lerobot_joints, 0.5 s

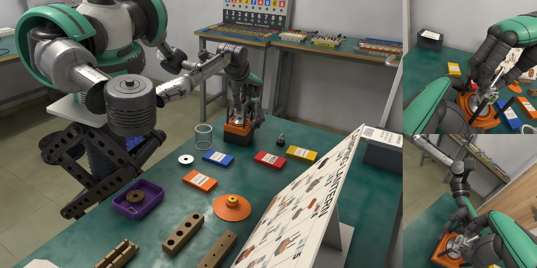R joints 86 29 -82 103 82 -56 0, 445 82 131, -1 3 -100, 27 96 2, 20, tips 15 30 124, 23 65 125, 7 65 125, -10 43 56, -22 42 51. L joints 7 43 -14 114 84 -46 20, 444 98 60, -17 -82 -55, -98 20 0, 71, tips 15 -5 125, 24 -91 126, 6 -91 125, -10 -43 56, -22 -42 51. Torso joints 235. Base. Camera 616 -802 561, -28 81 -52, 95 32 -1
{"right_j1.pos": 86.0, "right_j2.pos": 28.5, "right_j3.pos": -82.1, "right_j4.pos": 103.5, "right_j5.pos": 82.0, "right_j6.pos": -56.1, "right_j7.pos": -0.3, "right_grip.pos": 21, "right_thumb_x.pos": 15.1, "right_thumb_y.pos": 30.0, "right_thumb_z.pos": 123.9, "right_index_x.pos": 23.4, "right_index_y.pos": 65.0, "right_index_z.pos": 125.4, "right_middle_x.pos": 6.6, "right_middle_y.pos": 64.7, "right_middle_z.pos": 125.0, "right_ring_x.pos": -10.0, "right_ring_y.pos": 43.1, "right_ring_z.pos": 55.8, "right_little_x.pos": -21.9, "right_little_y.pos": 41.7, "right_little_z.pos": 50.8, "left_j1.pos": 6.8, "left_j2.pos": 43.0, "left_j3.pos": -14.3, "left_j4.pos": 113.9, "left_j5.pos": 84.4, "left_j6.pos": -46.3, "left_j7.pos": 19.5, "left_grip.pos": 73, "left_thumb_x.pos": 15.4, "left_thumb_y.pos": -5.2, "left_thumb_z.pos": 124.9, "left_index_x.pos": 23.5, "left_index_y.pos": -90.6, "left_index_z.pos": 126.5, "left_middle_x.pos": 6.3, "left_middle_y.pos": -90.8, "left_middle_z.pos": 124.7, "left_ring_x.pos": -9.9, "left_ring_y.pos": -43.2, "left_ring_z.pos": 55.7, "left_little_x.pos": -21.9, "left_little_y.pos": -42.1, "left_little_z.pos": 50.9, "t1.pos": 235.5, "forward.pos": 0.0, "left.pos": 0.0, "turn_left.pos": 0.0}

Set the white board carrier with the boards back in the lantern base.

{"right_j1.pos": 84.7, "right_j2.pos": 28.6, "right_j3.pos": -82.9, "right_j4.pos": 103.4, "right_j5.pos": 80.6, "right_j6.pos": -54.9, "right_j7.pos": -0.6, "right_grip.pos": 25, "right_thumb_x.pos": 15.2, "right_thumb_y.pos": 28.4, "right_thumb_z.pos": 124.0, "right_index_x.pos": 23.4, "right_index_y.pos": 67.0, "right_index_z.pos": 125.5, "right_middle_x.pos": 6.3, "right_middle_y.pos": 65.8, "right_middle_z.pos": 125.0, "right_ring_x.pos": -10.2, "right_ring_y.pos": 43.3, "right_ring_z.pos": 55.7, "right_little_x.pos": -21.5, "right_little_y.pos": 41.7, "right_little_z.pos": 50.8, "left_j1.pos": 6.8, "left_j2.pos": 42.9, "left_j3.pos": -14.3, "left_j4.pos": 113.8, "left_j5.pos": 84.4, "left_j6.pos": -46.3, "left_j7.pos": 19.4, "left_grip.pos": 58, "left_thumb_x.pos": 15.5, "left_thumb_y.pos": -29.3, "left_thumb_z.pos": 122.9, "left_index_x.pos": 22.4, "left_index_y.pos": -78.4, "left_index_z.pos": 127.3, "left_middle_x.pos": 5.9, "left_middle_y.pos": -78.4, "left_middle_z.pos": 123.0, "left_ring_x.pos": -10.1, "left_ring_y.pos": -42.6, "left_ring_z.pos": 56.0, "left_little_x.pos": -21.3, "left_little_y.pos": -41.3, "left_little_z.pos": 51.6, "t1.pos": 235.4, "forward.pos": 0.1, "left.pos": 0.0, "turn_left.pos": 0.0}
